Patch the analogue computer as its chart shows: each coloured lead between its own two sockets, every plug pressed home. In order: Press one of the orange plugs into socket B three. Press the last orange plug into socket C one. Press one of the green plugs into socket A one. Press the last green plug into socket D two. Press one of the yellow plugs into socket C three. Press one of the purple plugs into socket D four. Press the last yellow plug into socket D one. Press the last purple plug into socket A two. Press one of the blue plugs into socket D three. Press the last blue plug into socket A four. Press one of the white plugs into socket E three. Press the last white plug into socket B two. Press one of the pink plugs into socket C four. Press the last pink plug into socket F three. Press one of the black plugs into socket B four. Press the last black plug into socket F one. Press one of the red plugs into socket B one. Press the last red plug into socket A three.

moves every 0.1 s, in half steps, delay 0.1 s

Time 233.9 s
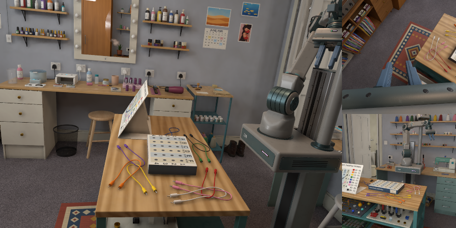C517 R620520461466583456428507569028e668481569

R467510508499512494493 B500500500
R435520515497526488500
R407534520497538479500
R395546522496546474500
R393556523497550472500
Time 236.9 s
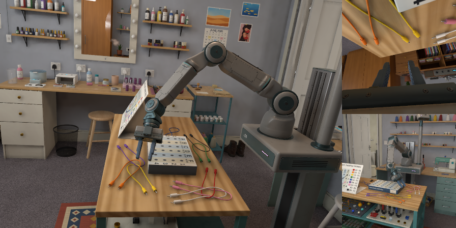C517 R481629489487568428598498481038e545529554

R432546510493510504500
R444536507494506506500
R467522503
hold
hold
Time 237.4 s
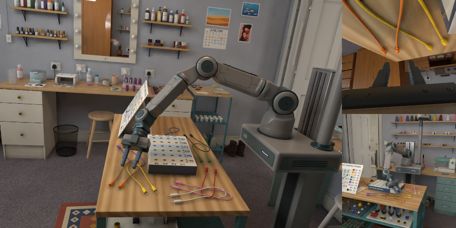C517 R470637491481564426597500476038e541541555

hold
hold
hold
R495504499
R492506498
hold
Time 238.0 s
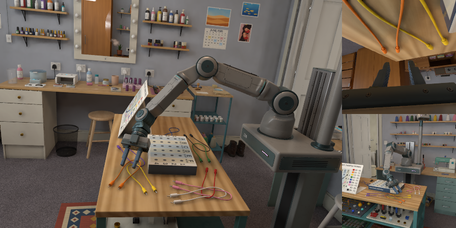C517 R470637491481564426597500476038e540541555

hold
hold
R491518480500502500490
R484534461
R482544450
R483544455
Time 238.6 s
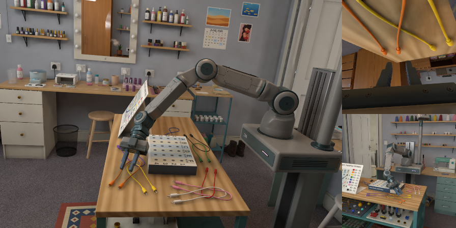C517 R468642485481564426597500475028e539548550

R489542469
R491540484
R494532494
R495522499
R496512500
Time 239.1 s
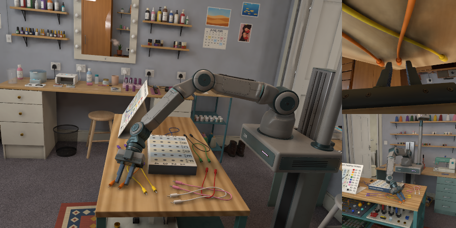C517 R466651480481565426597500475028e537556546

hold
hold
R497504499499502498472
hold
R496504500500500500500
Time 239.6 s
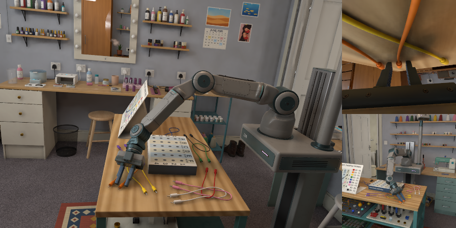C517 R466651480480564426597500474012e537556546

hold
hold
hold
R508482521510490497500
R521458543520480495500
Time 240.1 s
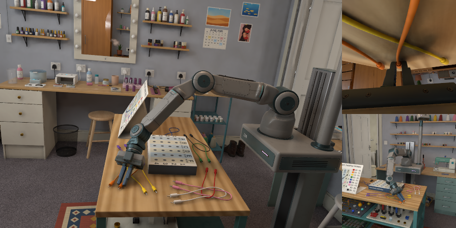C517 R467650481483566427597500477011e538554546

R531438565530472496500
R540434581537464497500
R543436597543458498500
R547446607547456500500
R547460612549456504500
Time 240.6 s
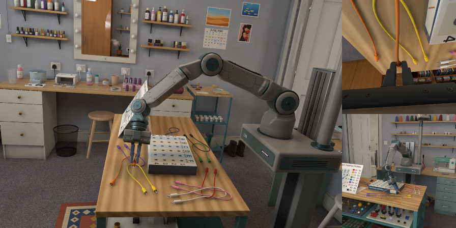C517 R478633504503587451599502510011e544531542

R547470612549454508500
R543482612549454513500
R541490613547454517500
R541494613544454520500
R538492612545454525500
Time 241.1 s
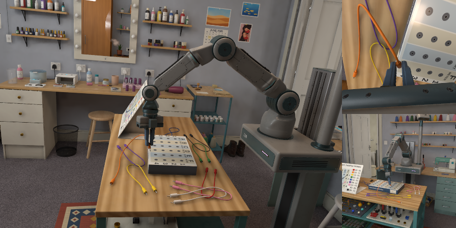C517 R490628534502600493586502550011e554513537

R535490611542454529500
R533490608537454532500
R531492605535454535500
R529494597531454537500
R523498575527456538500
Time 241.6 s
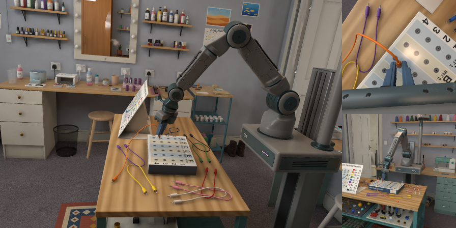C517 R499625562468592520557502582011e566500535

R514504555522460538500
R503510528517466532500
R496514509510474524500e490516476
R494510501506486515500e494510482
Re503498494
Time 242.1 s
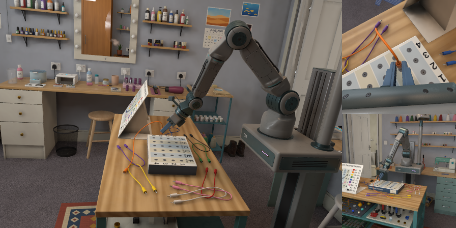C517 R501626569440578519532501595011e564503530

R498504501
hold
hold
hold
hold
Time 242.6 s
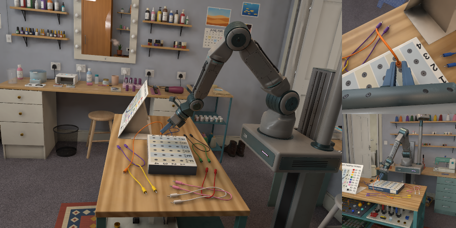C517 R501626569440577519532501595011e564503530

R498504501
hold
hold
hold
hold
hold
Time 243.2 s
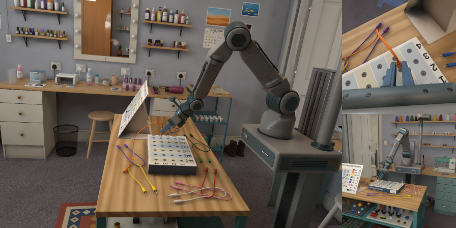C517 R501626570440577519532501595011e564503530

R500512500
R503522501
R503524501
R500520500
R498518501501500497500
R497514499
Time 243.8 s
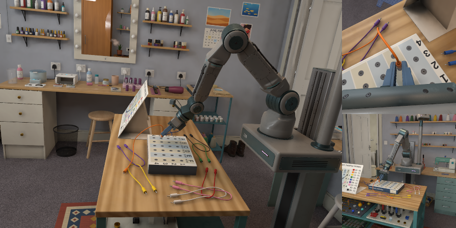C517 R502630570440578519532501595011e561506529

R497514499
R497514499
R497512499
R497512499
R497514499
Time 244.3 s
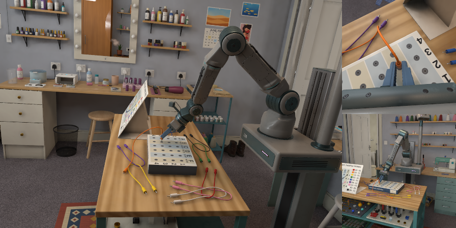C517 R502633570441578520532500595011e559509529

R497514499
hold
R497510499500500500500
hold
hold
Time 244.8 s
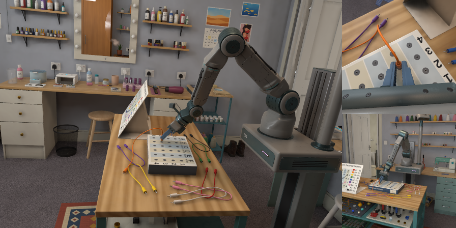C517 R502634570440577520532501595011e559510528

hold
R498514501
R498522501
R498528501
R497534499
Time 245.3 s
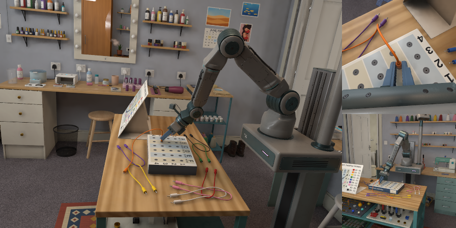C517 R502636570439577520532501595011e557512528

R497528499
R500524500501500495500
R498518501
R498512501
hold
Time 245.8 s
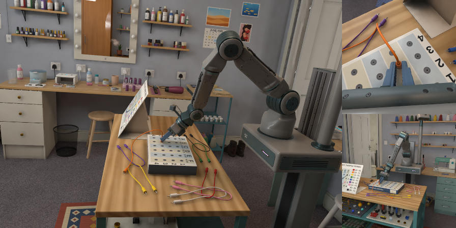C517 R502637570439576521532500595011e557513527

R498510501
hold
hold
R498510501498500497510
hold
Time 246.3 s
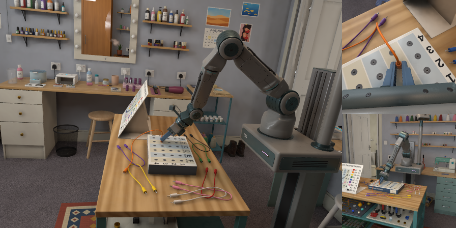C517 R502637570440577520532500595016e557512528

hold
hold
R507490496
R523466491e537458488
R538442485e561434485
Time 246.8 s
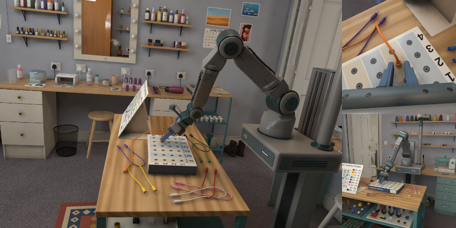C517 R504634569441578520532500595021e560509527

R544426481501502497500e579418493
R528428477496512489479
R497438467489526474500
R471456459482534462500
R459480457477538458500
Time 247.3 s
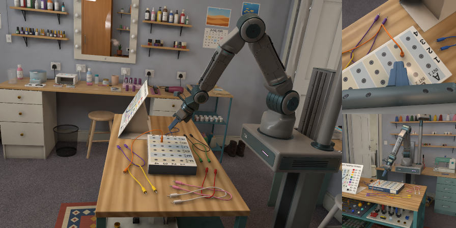C517 R508616561458588522546501589000e576492530

R452500458475542457500
R450514455470542457500
R451520452465540460500
R455526455461540465500
R452528454460542468500
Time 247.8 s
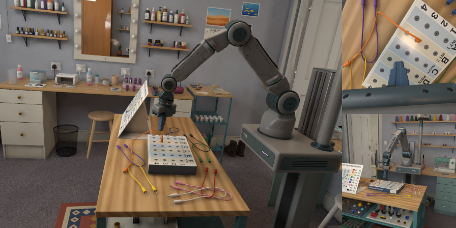C517 R497619549498600502576500564000e562503541

R451530452458542471500
R448532452455540475500
R447532453455540478500
R443532450453542483500
R440534449451542487500
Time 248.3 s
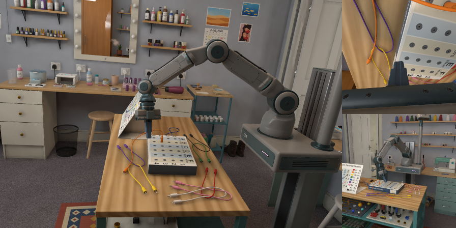C517 R483626536513591460595500531000e547525553

R438538450450542490538
R434544451452540493500
R437546456459534497500
R446544464467528499500
R462534476479520501500
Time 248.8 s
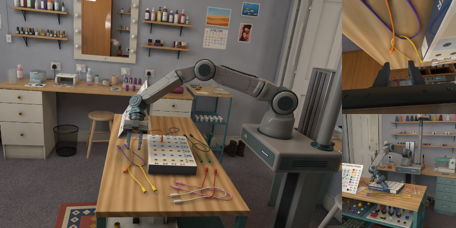C517 R469635523500567426600499499038e540548563

R481520491
R492510498
hold
R496506500498500501500
hold
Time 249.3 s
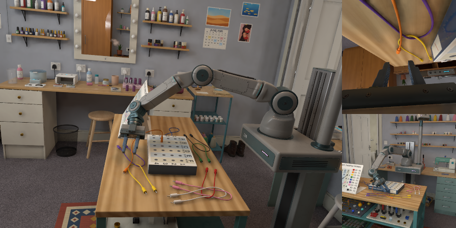C517 R467637522496564424600500495038e539551564

R496504500500500500500
R495512487509504499479
R493524465522510498500
R491532441535516496500
R488540428545520494500
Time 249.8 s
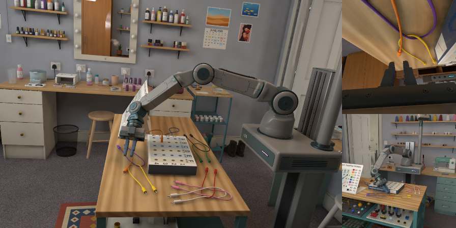C517 R466641515492575434599500488017e539546555

R488542433544518493500
R492540447535516493500
R492536470523510496500
R495534491511504498500
R498528513
